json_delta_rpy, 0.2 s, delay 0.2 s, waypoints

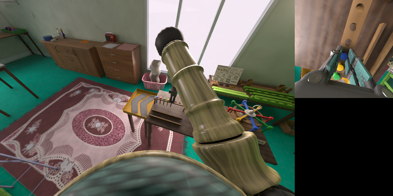R 783 -361 120, 1 0 -100, -88 47 -1, 20. Base. Head -8 46. Camera 131 -12 871, 69 -10 -72, -14 -99 0

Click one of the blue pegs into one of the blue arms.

{"arm": {"position": {"x": 0.1, "y": -0.3, "z": 74.8}, "rotation": {"roll": 0.0, "pitch": -0.1, "yaw": 0.1}, "grip": 0.00}, "head": {"pan": 0.1, "tilt": 0.0}}
